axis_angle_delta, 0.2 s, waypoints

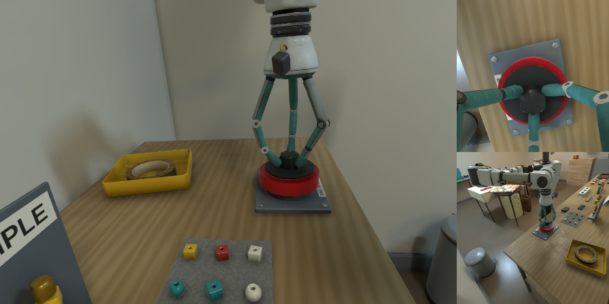R 447 -118 71, 0 0 -100, 100 -6 0, 30, tips 0 -21 199, 19 9 199, -18 12 199. Base. Camera 184 258 270, 70 -62 -37, -68 -73 -8

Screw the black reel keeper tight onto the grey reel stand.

position: 0.0 0.0 0.0; rotation: 0.00 0.00 -1.00 39.5; gripper: 1.5; thumb: 0.0 1.1 -0.3; index: -1.3 -0.6 -0.5; middle: 1.1 -1.0 -0.4
base: 0.0 0.0 0.0
